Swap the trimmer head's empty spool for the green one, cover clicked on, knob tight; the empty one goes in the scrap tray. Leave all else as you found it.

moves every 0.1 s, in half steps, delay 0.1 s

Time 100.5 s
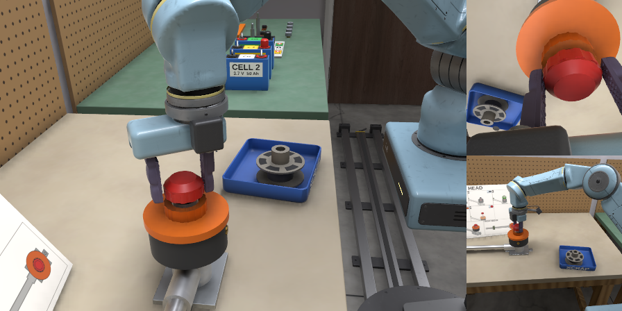C527 R489568366500600500406500465047e544497424

R500498500500502500490
R500498500500502500490
R501498498500514500490
R503498490500554500500
R503498483500590500500
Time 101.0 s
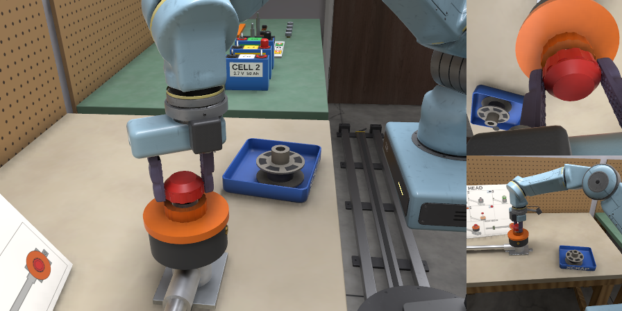C527 R489568366500600500403500474046e544497423

R498498478501606498500
R494498478501610498500
R489498483499610497500
R484498484498610499500
R480498487499614497500
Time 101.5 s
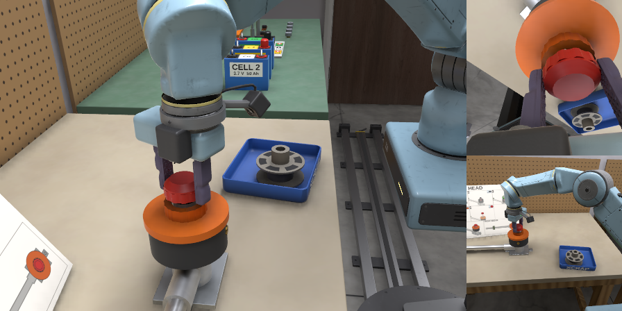C527 R488568360500600500427499568046e547499415

R478498490499616497500
R475498495498616499500
R474498502498618499500
R476498507498616499500
R477498512498612499500
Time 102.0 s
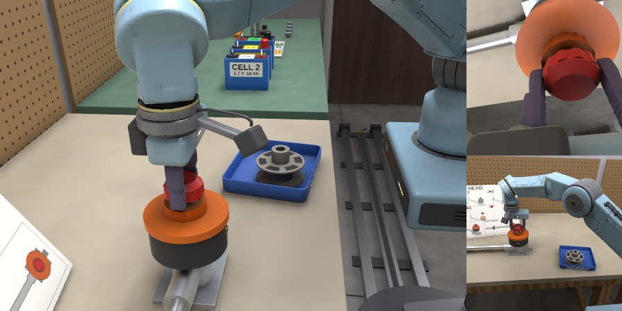C527 R482568359500600501528499596046e547506407

R480498516498610499500
R484498521498612499500
R487498523500610500500
R493500526500612500500
R497500526500610500500
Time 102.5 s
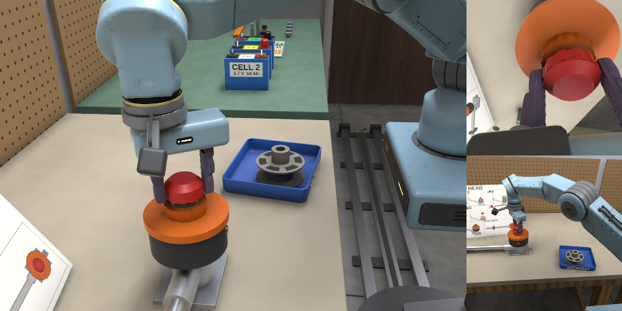C527 R478568363500600500597500523046e547509405

R502500526501610498500
R507500524501610498500
R512500523499610497500
R514500519499608497500
R518500517499612497500
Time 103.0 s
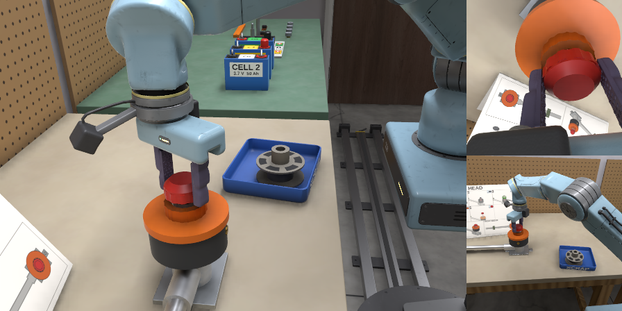C527 R479568368499600500568501427046e553506402

R518500512499598497500
R512500507499556497500
hold
hold
R501500503499500497515
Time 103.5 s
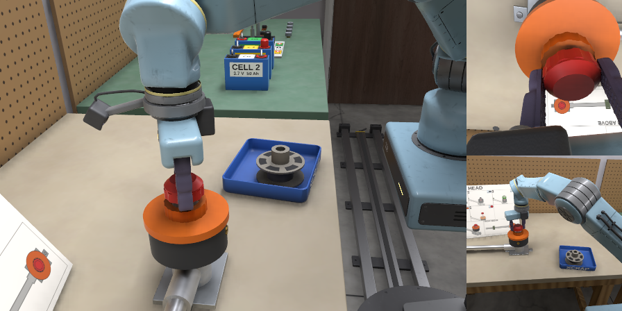C527 R482568370499600500518501402046e558504398

hold
hold
hold
R499500502
R495500504500484500500
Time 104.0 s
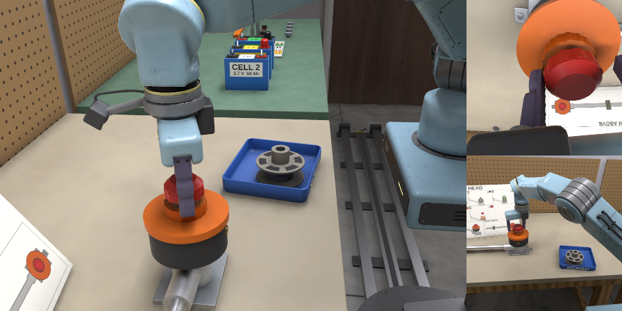C527 R482568371500600500518500402062e558504398

R490500506500462500500
R484500500499432502500
R478500490499404502500
R479500484500394500500
R482502479500392500500
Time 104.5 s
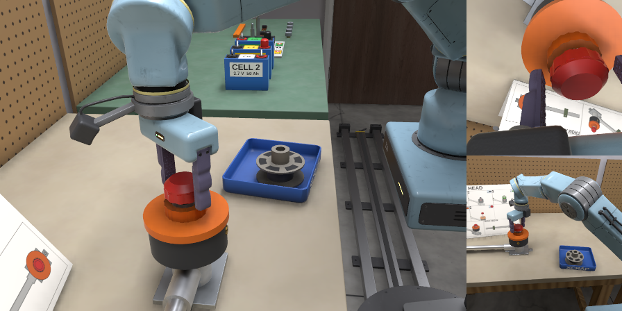C527 R478568370500600500571500429062e553505402

R489500475499394502500
R494498474499394502500
R500500475500394500500
R505502475500396500500
R509500475499394502500
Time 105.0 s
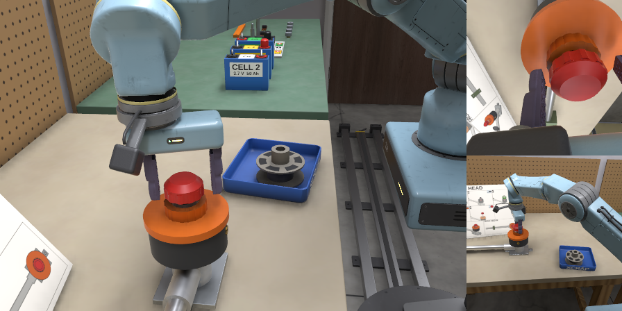C527 R477568363500600500597500523062e546510405

R514498478501392503500
R521500479501388503500
R525500484500386500500
R526500490500386500500
R527500497501384503500
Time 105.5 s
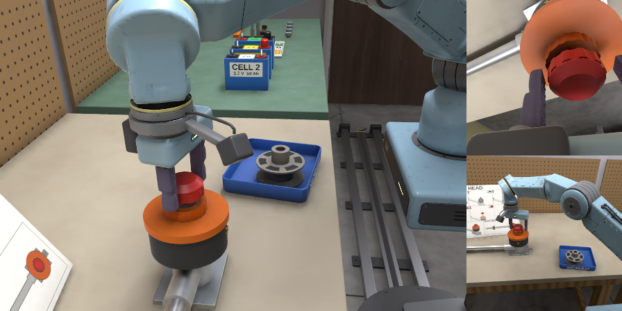C527 R482568358500600500527500596062e546509406

R529498502501384503500
R527498508500384500500
R524500514500386500500
R522502519499388502500
R517500523499390502500
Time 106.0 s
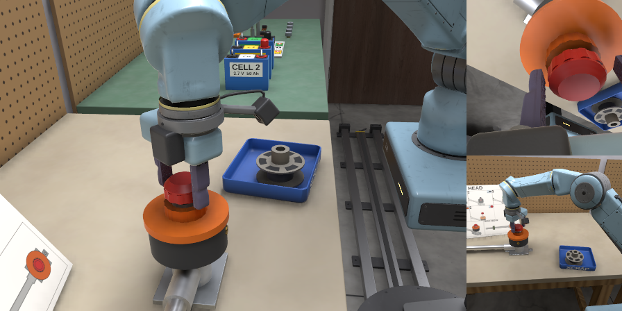C527 R489568360500600500427500568062e547501413

R509500525501390503500
R504500525501392503500
R499498522500406500500
R491498516500428500500
R491502509500456500460
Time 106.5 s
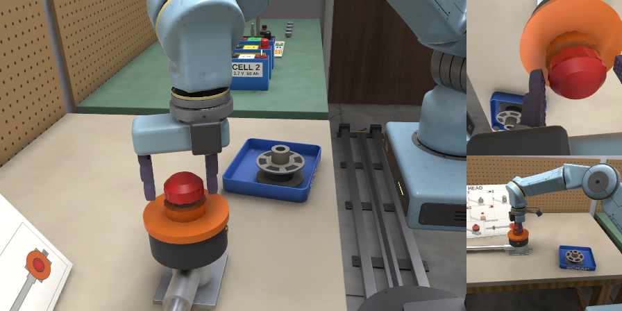C527 R490568366500600500402500478062e545496422

R495502502500482500460
R497500501500496500460
R500500500500500500460
R502500501500500500460
R502500501500500500490
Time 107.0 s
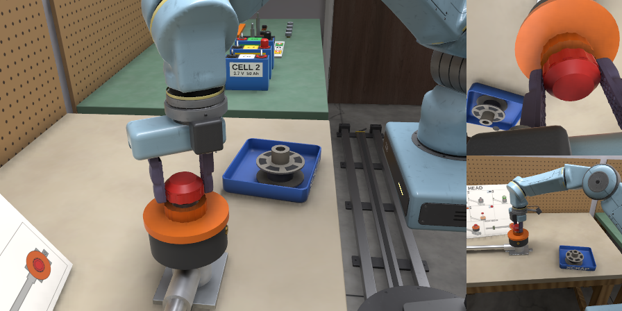C527 R489568366500600500406500465046e544497424

R503500495500526500490
R503500486500568500490
R502500480500598500500
R498500478499608497500
R494500478499610497500
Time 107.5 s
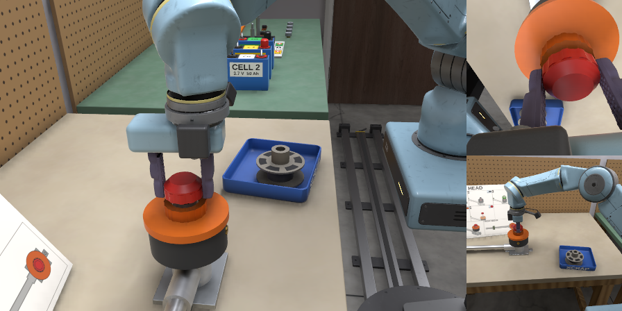C527 R489568363500600500402500518045e546497420

R488500480499610497500
R485500482499610497500
R480500487499612497500
R477500492498614499500
R474500497498616499500
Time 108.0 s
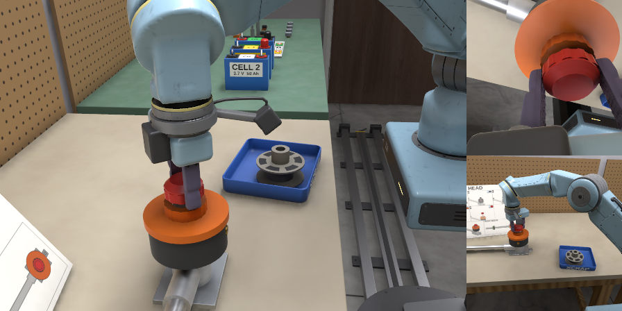C527 R486568359500600501468499595045e547503411

R474500502498616499500
R476500507498614499500
R477500512498612499500
R481500517500612500500
R484500521500610500500
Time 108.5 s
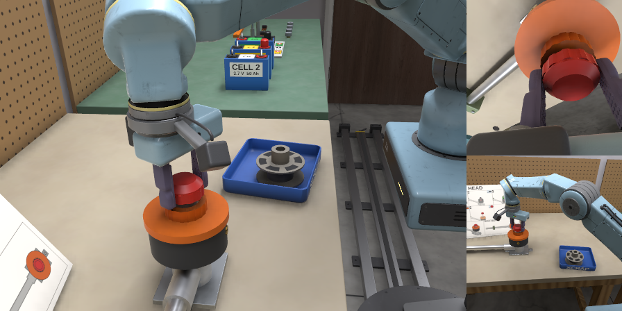C527 R480568360501600500570500572045e546509406

R487500523500610500500
R493500526501610498500
R497500526501610498500
R502500526501610498500
R507500524501610498500
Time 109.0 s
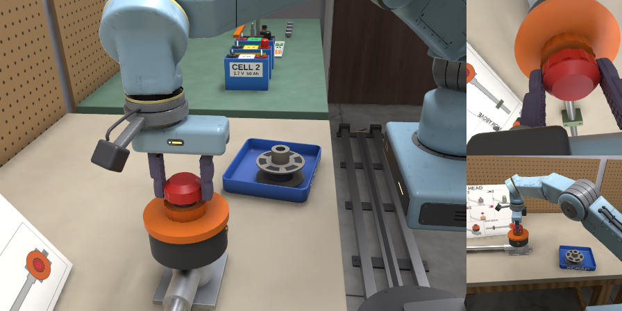C527 R478568365499600500597501476045e549508404

R512500523500612496500
R517500519500610496500
R519500515499610497500
R517500511499586497500
R508500507498542499500
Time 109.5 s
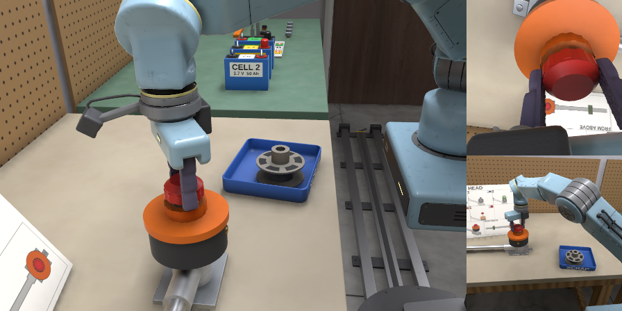C527 R482568370500600500528500404045e556505399

hold
hold
R500500500500500500500
hold
hold
hold
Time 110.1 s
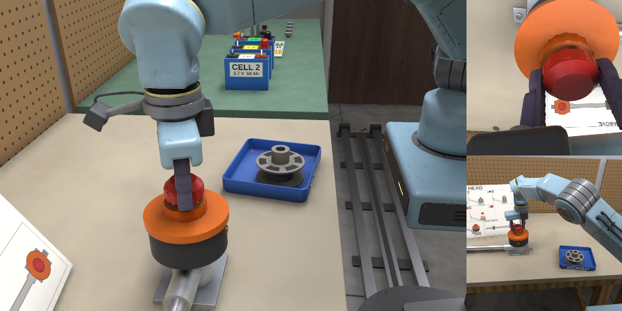C527 R482568370500600500518500402045e558505398

R500500500500500500516
hold
hold
R500500500
R500500500500498500500
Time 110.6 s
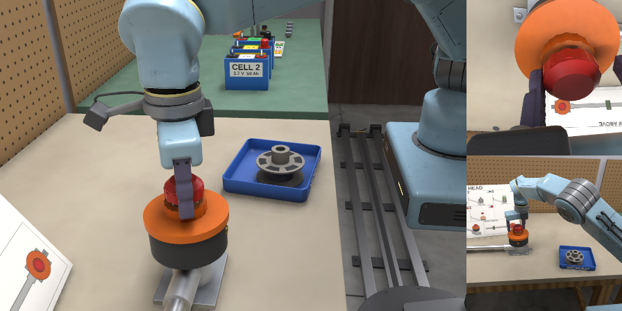C527 R482568370500600500518500402061e558505398

R495500504500480500500
R488500509498458499500
R482500504500430500500
R480500491499406502500
R480500482499394502500
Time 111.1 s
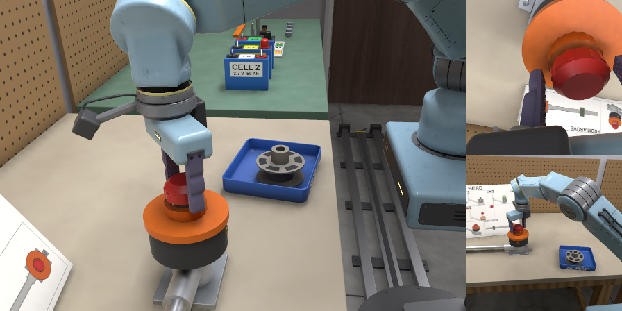C527 R479568371500600500556500417061e555505401

R484500480500392500500
R489500475500388500500
R494500474499390502500
R500500475499392502500
R506500473502390501500
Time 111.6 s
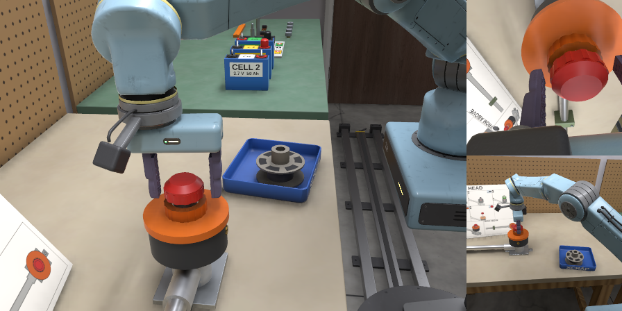C527 R476568364500600499600500506061e547509405

R510500474502390501500
R515500476499390502500
R521500482499388502500
R524498486500388500500
R526498490500386500500
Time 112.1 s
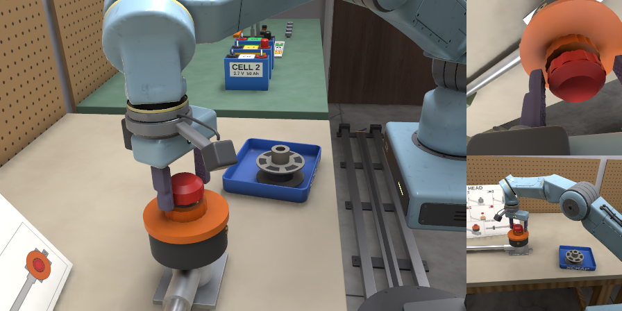C527 R480568358500600500543500590061e546510406

R529502498501386503500
R530500503501386503500
R527500508500386500500
R522500514500388500500
R519500520499388502500
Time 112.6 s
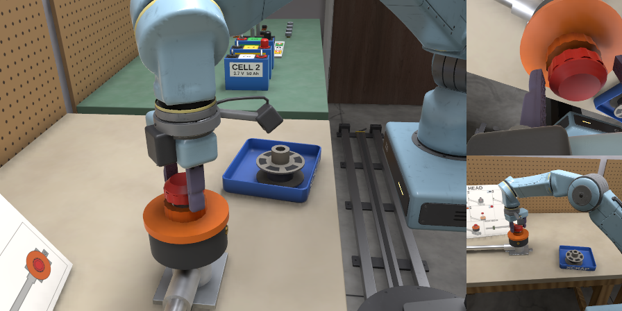C527 R488569359500600500440500580061e547502411

R517498523499388502500
R510500526501390503500
R503500527501392503500
R497500526500394500500
R493500526500394500500
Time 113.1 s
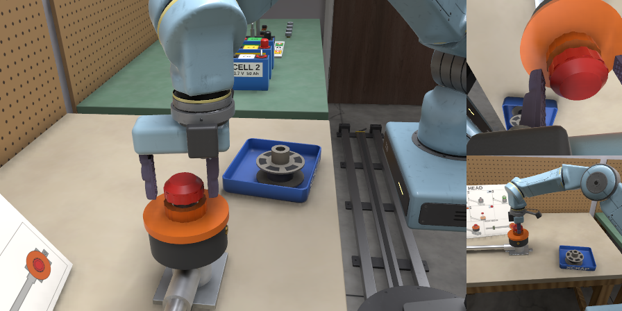C527 R491568365500600500401500487061e546496421

R490500522499398502500
R487500520499398502500
R483500514500412500500
R482500504500432500460
R488500498500458500460
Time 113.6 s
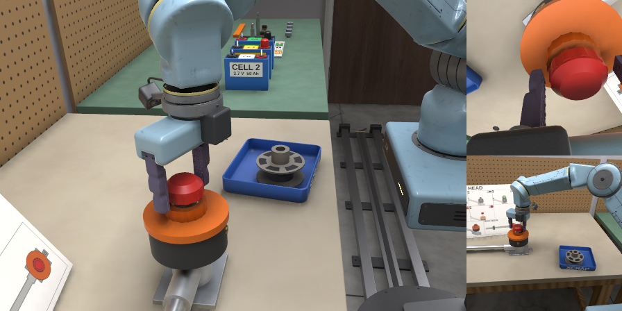C527 R487568370500600500448500414061e541497428

R495502497500482500460
R498500499500498500460
R502500501500502500460
R503500504500502500490
R503500504500502500490
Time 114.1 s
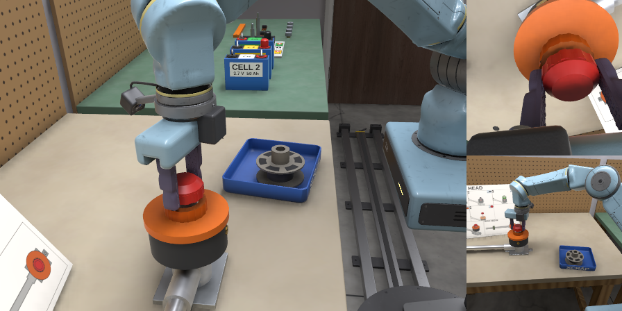C527 R486569369500600500460500408044e539499428

R503500504500502500490
hold
hold
R503500504500500500500
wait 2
R510500499500542500500
R516500493500584500500
R517500489501598498500
R515498485501602498500
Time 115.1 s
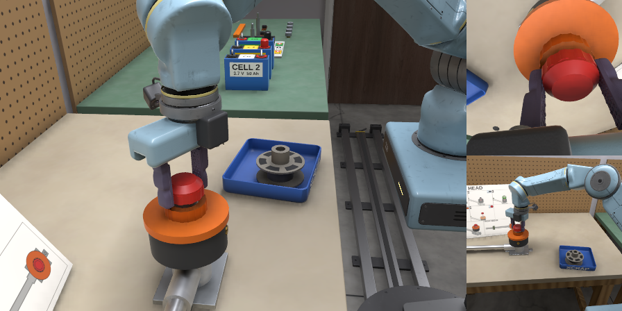C527 R488569368500600500428500431044e541498427

R511498483499604497500
R509498480499608497500
R503498479499610497500
R498498478500610496500
R495498481500608496500
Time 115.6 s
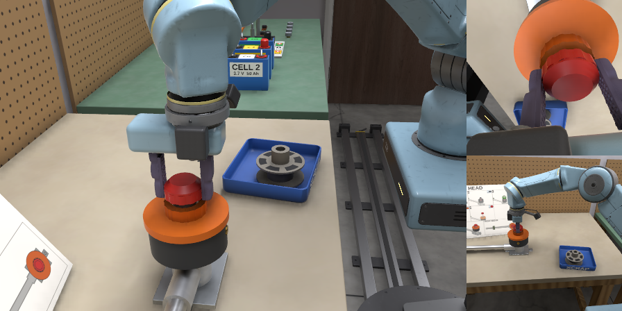C527 R489569363499600500403499524044e546497419

R490498481499608497500
R486498483497608496500
R483498489497606496500
R480498491497608496500
R480498496497606498500
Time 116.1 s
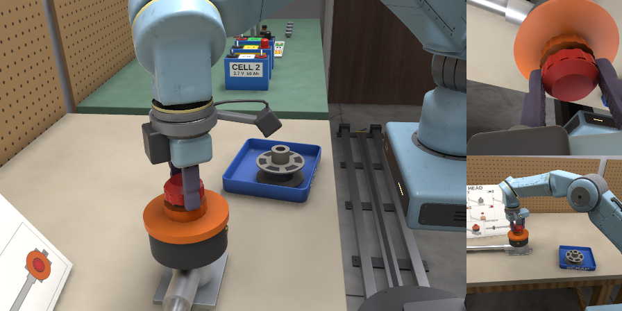C527 R485569359499600501470498595044e548503410

R477498501497606498500
R476498505496606500500
R479498509497606501500
R481498514497608501500
R483498518497608501500
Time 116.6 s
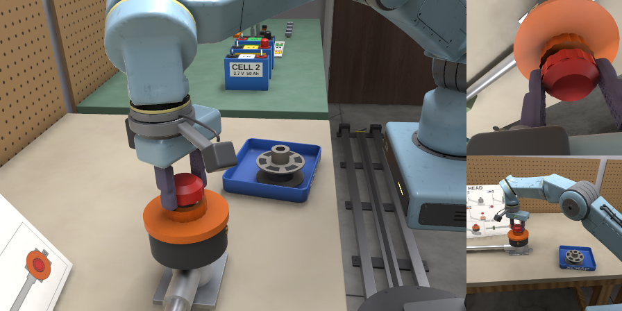C527 R480569360501600501566499576044e547509406

R487498520497604501500
R491498520499594502500
R494498519500584500500
R497498517500566500500
R498498515500550500500
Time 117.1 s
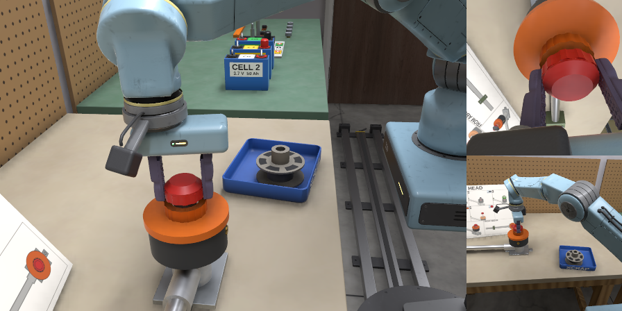C527 R478569364500600500600500496044e548509404

R499498513500540500500
R499498511500534500500
R499500511500530500500
R499500511500530500500
R500500512501530498500
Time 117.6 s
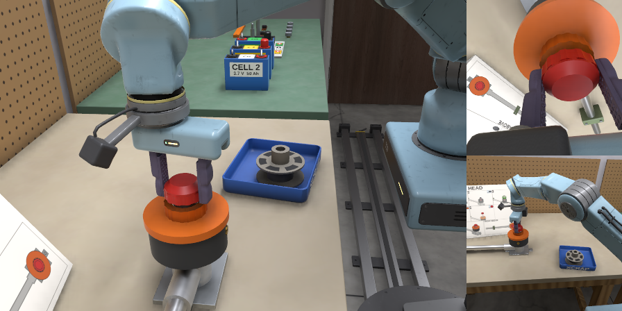C527 R478568366500600499593500463044e550507403

R501500510501530498500
R501500510501526498500
R500500509500518500500
R501500507500514500500
R501500507500514500500
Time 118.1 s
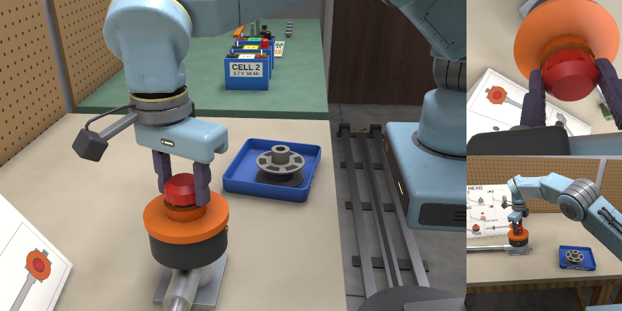C527 R479568367500600500584500445044e552506402

R499500506501514498500
R499500506501514498500
R499500506500514500500
R500500500500498500500
hold
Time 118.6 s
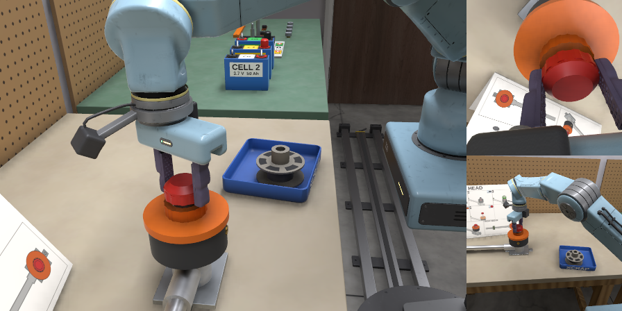C527 R479568368500600500579500439044e552506402

hold
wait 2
R498500499500496500527
hold
R500500500
hold
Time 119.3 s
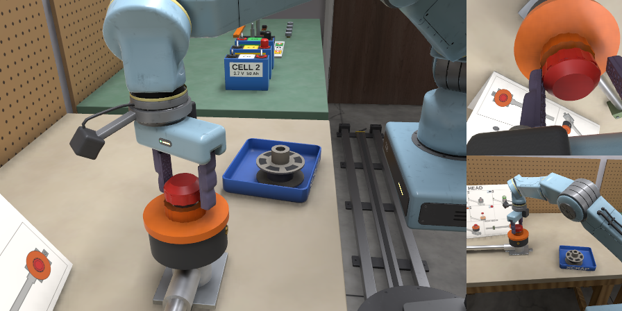C527 R479568368500600500580500440062e552507402

hold
hold
R500498500
R496488503
R494474506
R495454504
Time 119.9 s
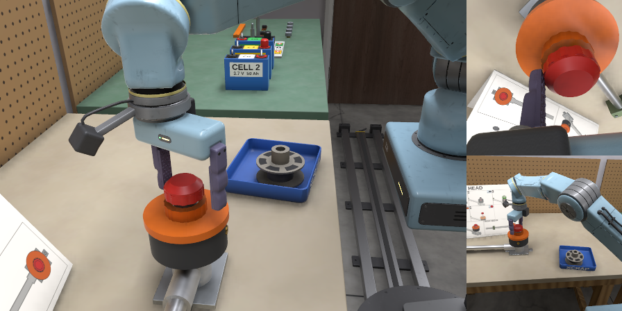C527 R478567368500600500581500441071e552506402

R499438502
R500426500
R500426500
R500440500
R500456500
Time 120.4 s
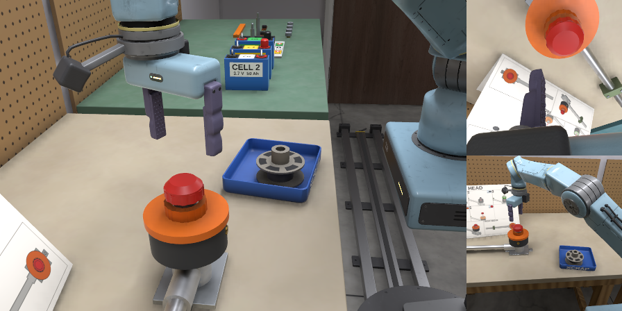C527 R478549368500600500581500441071e550505406

R500480500
hold
hold
hold
hold
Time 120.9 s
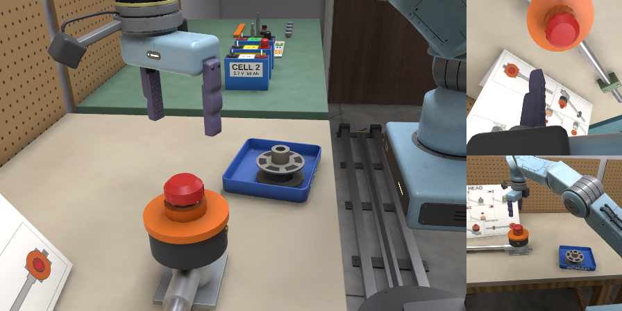C527 R478545368500600500581500441071e549505406

hold
hold
hold
hold
hold
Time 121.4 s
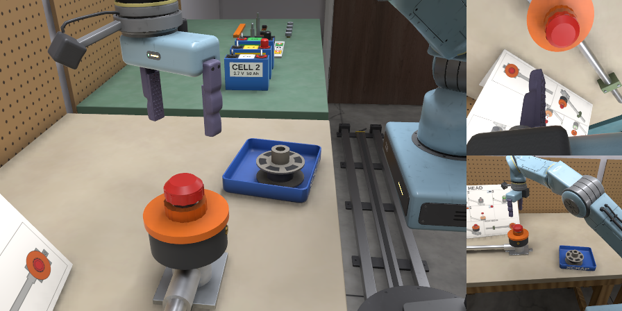C527 R478545368500600500581500441071e549505406

done
